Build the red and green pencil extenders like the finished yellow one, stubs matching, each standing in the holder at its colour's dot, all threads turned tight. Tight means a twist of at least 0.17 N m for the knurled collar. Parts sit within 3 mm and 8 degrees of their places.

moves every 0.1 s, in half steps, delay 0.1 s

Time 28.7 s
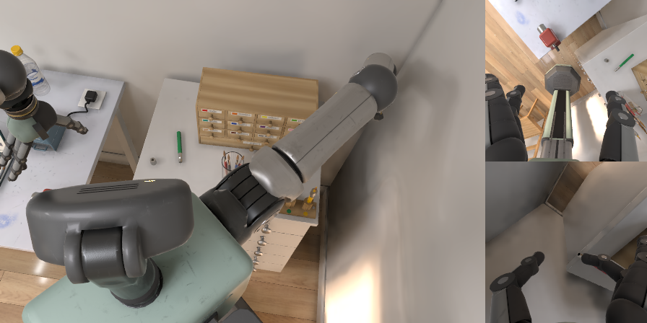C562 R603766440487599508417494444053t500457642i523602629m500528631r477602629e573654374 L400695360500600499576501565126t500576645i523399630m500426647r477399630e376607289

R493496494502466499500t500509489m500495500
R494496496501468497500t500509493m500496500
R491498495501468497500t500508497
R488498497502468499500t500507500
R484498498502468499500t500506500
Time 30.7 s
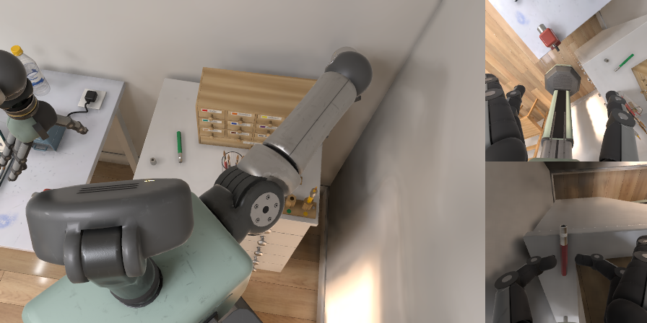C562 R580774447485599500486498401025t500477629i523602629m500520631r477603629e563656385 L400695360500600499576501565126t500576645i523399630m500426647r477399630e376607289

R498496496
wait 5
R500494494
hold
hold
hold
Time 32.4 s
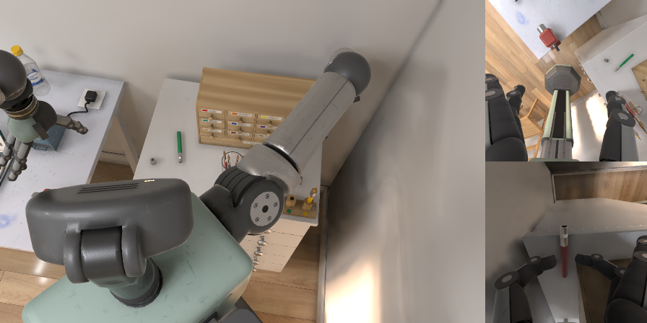C562 R580775447486599500486498401025t500477629i523602629m500520631r477603629e562657385 L400695360500600499576501565126t500576645i523399630m500426647r477399630e376607289

R500506496
R500506494
R498506494
R498506496
R500506496
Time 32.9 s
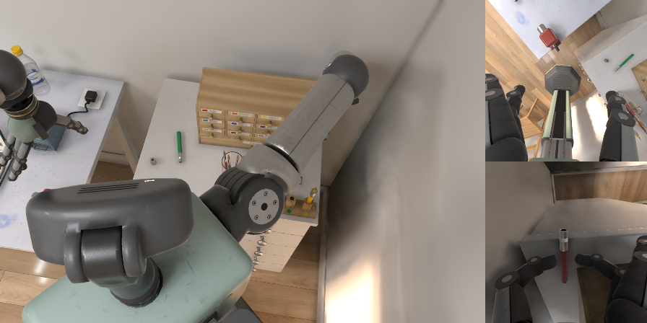C562 R580778447486599500486498401025t500477629i523602629m500520631r477603629e562659385 L400695360500600499576501565126t500576645i523399630m500426647r477399630e376607289

R500506496
R498504496
R498502494
R498502496
R500502496
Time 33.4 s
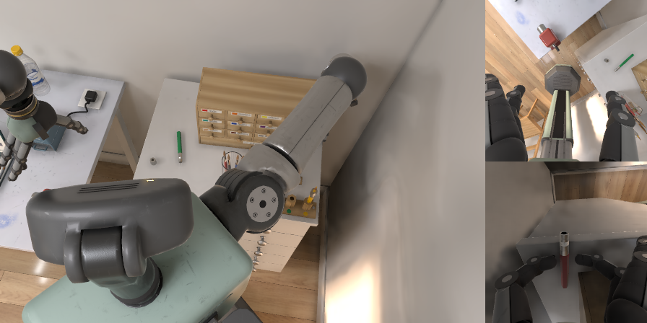C562 R580780447486599500486498401025t500477629i523602629m500520631r477603629e562661386 L400695360500600499576501565126t500576645i523399630m500426647r477399630e376607289

R500502494
R500502494
R500504494
R500494494
R500494494
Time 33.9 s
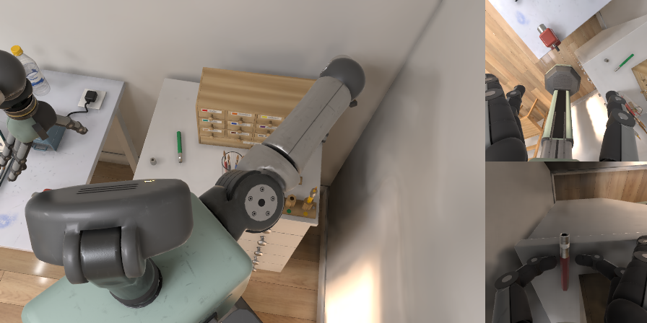C562 R580782447486599500486498401025t500478628i523603629m500521630r477603629e561662386 L400695360500600499576501565126t500576645i523399630m500426647r477399630e376607289

hold
R500496496
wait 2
Rt500504500m500496500
Rt500505500m500495500
R498498496t500505500m500495500
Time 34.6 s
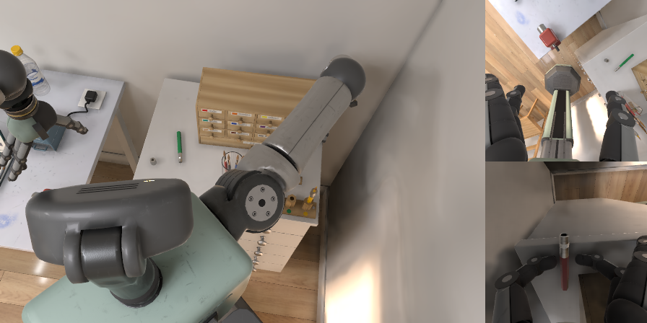C562 R580781447486599500486498401024t500478629i523602629m500520631r477603629e562662386 L400695360500600499576501565126t500576645i523399630m500426647r477399630e376607289

Rt500504500m500495500
Rm500495500
R500498494t500502500m500495500
R500498494t500503500m500495500
Rt500501500m500500501
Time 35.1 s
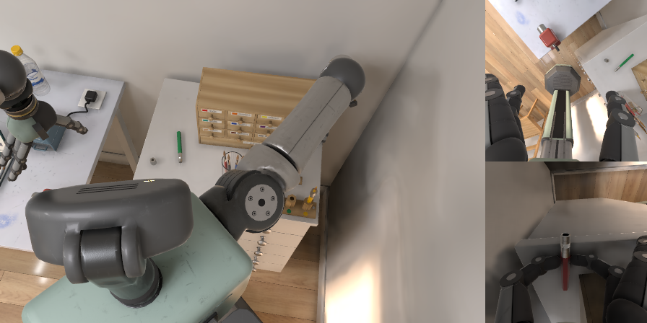C562 R580782447486599500486498401011t500483629i523603629m500513630r477603629e561662386 L400695360500600499576501565126t500576645i523399630m500426647r477399630e376607289

Ri500499501m500498499r500499501
Rt500501498i500494505m500496497r500494505
Rt500501499
Rt500503499i500494505m500495498r500494505
Ri500494505r500494505
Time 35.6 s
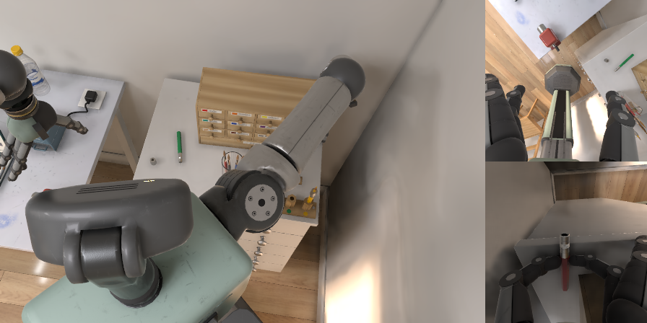C562 R580782447486599500486498401009t500484628i523601631m500511630r477599632e561662386 L400695360500600499576501565126t500576645i523399630m500426647r477399630e376607289

Ri500494505r500494505
Ri500494505r500493505
R501494497i500494505r500497502
R501490497i500495504r500501499
R501486497t500503499i500498502m500495498r500502499
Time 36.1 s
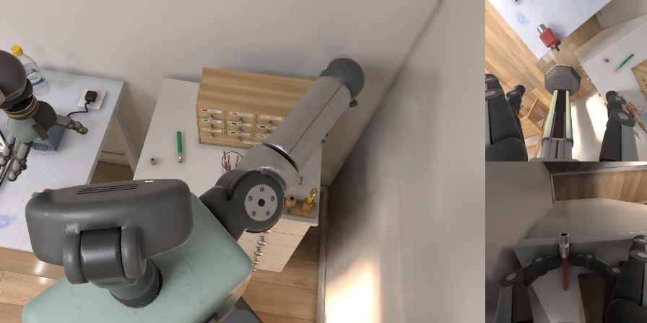C562 R580781447486599499486497401008t500484628i523599633m500510630r477592638e561662386 L400695360500600499576501565126t500576645i523399630m500426647r477399630e376607289

R502480495t500503499r500501499
R502468495t500504498i500501499m500495498r500501499
R505456496t500505498m500494497r500501499
R507442497504498498500i500501499m500493497r500499500
R511426495505498496500t500506497i500501499m500492496r500497502
